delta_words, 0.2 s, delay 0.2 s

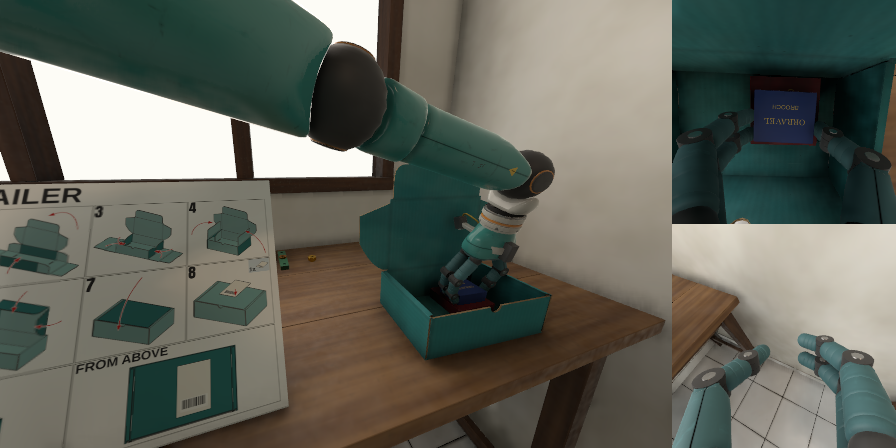R 544 106 38, 56 63 54, 71 -1 -71, 30, tips 0 -24 145, 12 23 147, -12 23 147. L 265 237 404, -6 97 25, 97 0 24, 61, tips 0 40 146, 12 -39 147, -12 -39 147. Base. Head 46 14. Camera 284, 0 24 97, 100 0 0

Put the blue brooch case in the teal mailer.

R down 1 tipaway 0t500500500i500500500m500500500 L down 1 tipaway 0 open 15t500510500i500492500m500492500 B500500500 E499500
